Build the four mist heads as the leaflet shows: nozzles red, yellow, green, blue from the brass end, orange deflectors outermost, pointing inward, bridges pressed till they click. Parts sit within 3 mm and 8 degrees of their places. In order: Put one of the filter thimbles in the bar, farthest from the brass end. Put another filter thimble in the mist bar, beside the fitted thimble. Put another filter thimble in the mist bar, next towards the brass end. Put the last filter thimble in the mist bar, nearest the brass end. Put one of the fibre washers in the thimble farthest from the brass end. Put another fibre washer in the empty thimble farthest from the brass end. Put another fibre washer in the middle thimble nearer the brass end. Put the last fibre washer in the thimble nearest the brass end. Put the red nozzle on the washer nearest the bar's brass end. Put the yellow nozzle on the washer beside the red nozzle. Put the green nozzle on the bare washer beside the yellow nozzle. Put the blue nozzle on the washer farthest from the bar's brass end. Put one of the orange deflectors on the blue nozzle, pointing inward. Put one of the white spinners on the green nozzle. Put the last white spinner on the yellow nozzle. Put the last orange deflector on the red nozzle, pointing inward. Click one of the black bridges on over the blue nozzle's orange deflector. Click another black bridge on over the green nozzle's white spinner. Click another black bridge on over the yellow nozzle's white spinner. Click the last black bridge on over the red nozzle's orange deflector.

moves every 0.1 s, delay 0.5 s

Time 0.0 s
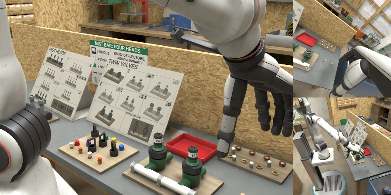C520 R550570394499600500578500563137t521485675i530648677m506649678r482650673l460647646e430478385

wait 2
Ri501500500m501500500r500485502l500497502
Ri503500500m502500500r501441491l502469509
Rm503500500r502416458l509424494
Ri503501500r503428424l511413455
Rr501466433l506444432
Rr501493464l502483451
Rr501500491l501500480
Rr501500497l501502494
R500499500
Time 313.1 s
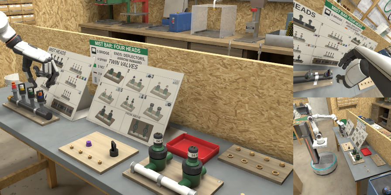C520 R391598563499600501597501526034t521539676i534594678m509594678r486557594l470555585e289520477

R542507462499511499500
R541507463499511498500
R541508462499511498500
R540508464499510499500
R541509463499511499500
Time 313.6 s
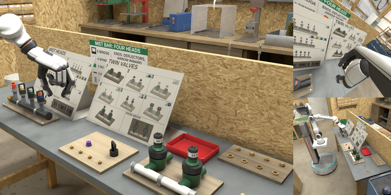C520 R413600543499600501600501506035t521539676i534594678m509594678r486557594l470555585e294519484

R541510463499511499500
R540510464499511499500
R540512464498511498500
R540513463498510498500
R538514465499508499500
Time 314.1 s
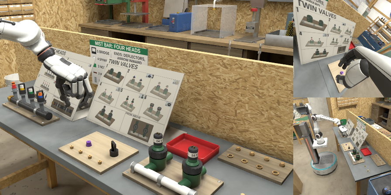C520 R435604523498600502599502486035t521539676i534594678m509594678r486557594l470555585e308519489

R536516467499505499500
R530517473499503498500
R522517480
R513513489
R505509495
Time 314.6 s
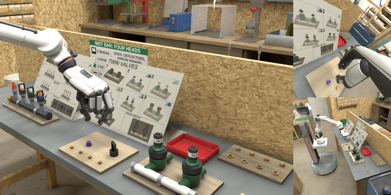C520 R457611502498600501595502468035t521539676i534594678m509594678r486557594l470555585e327524491

R501505499
hold
hold
hold
hold
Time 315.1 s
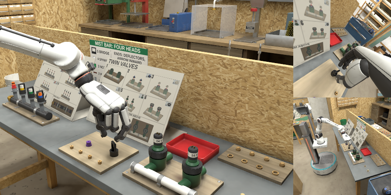C520 R469619491499600501593501464035t521539676i534594678m509594678r486557594l470555585e337528489

hold
R498499501
hold
hold
hold
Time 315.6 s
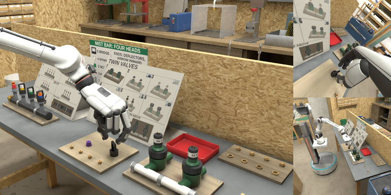C520 R469620491500600500593500464035t521539676i534594678m509594678r486557594l470555585e337528489

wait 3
R500511502
R500523504
R500528503
R499524501
R499517500
R499509499
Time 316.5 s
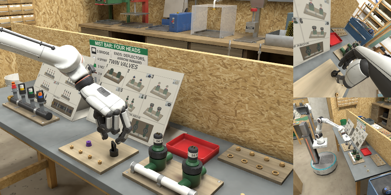C520 R469621491500600500593500464035t521539676i534594678m509594678r486557594l470555585e338528490

R499503499
hold
hold
Rt500502500i500498500m500498500
Rt500504500i500496500m500495500
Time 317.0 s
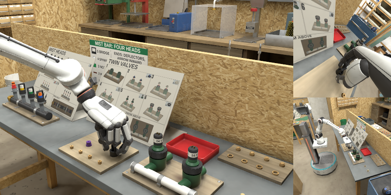C520 R470633492500600500593501464035t521539676i534594678m509594678r486557594l470555585e341530490

hold
Rt500504500i500496500m500495500
Rt500503500i500496500m500495500
Rt500503500i500496500m500495500
Rt500498500i500496500m500501500
Rt500505499i499499500m500497499
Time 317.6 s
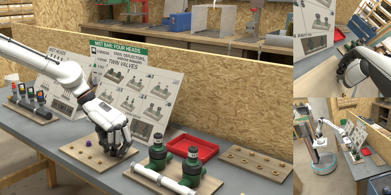C520 R469634492500600500593500464029t521541676i534591678m509591678r486557594l470555585e341530490

Rt501517495i498494498m500492496r500501497l500501497
Rt503528491i498490496m499487494r500500496l501501496
Rt502522494i499491497m499490496r500500496
Ri499490497m499489496r500500496l501501496
Rr500500496
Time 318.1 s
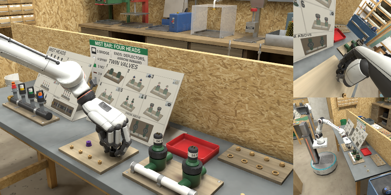C520 R469634492500600500593500464025t521541677i534587678m509588678r486557594l470555585e341530490

Rr500500496l501501497
Rr500501496l500501497
R499498500
R499494500r499501496l500501497
R498488501
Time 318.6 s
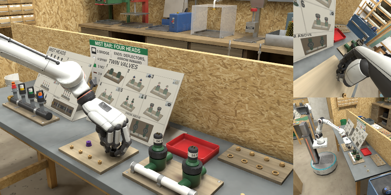C520 R469634492500600500593500464021t522545676i534587678m508587678r486557589l470557579e341530490

R492480506t501520494r499501497l500501497
R484473513500499500500
R474470522500495500500t501522493r500502498
R466473528500492501500t502525492i497488496m500487495
R463477531500488501500t502528490i497487495m500486494r500502499
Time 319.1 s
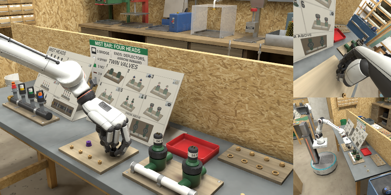C520 R469632492500600500593500464021t522545676i534587678m508587678r486558583l470558575e341529490

R462480533500485501500t502529490i497486495m500485494
R463483532501483501500
R464484531501482501500
R463485531501481501500
R463486532501481501500
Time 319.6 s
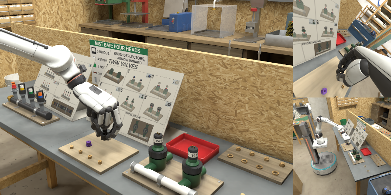C520 R457619503500600500596500473021t521545676i534587678m509587678r486560580l469559573e324523491

R464488532501482502500
R463488532501482502500
R463489532501481502500
R463489532501481501500
R464490532501482501500
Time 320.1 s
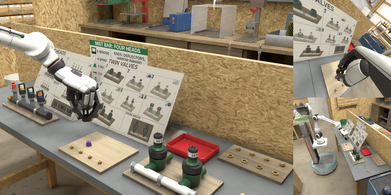C520 R438610520501600499600499505021t521545676i533586678m509587678r486561580l469559573e306519488

R463490532502482502500
R463490533502481502500
R463491532501481502500
R462492533501481502500
R462492533501482501500
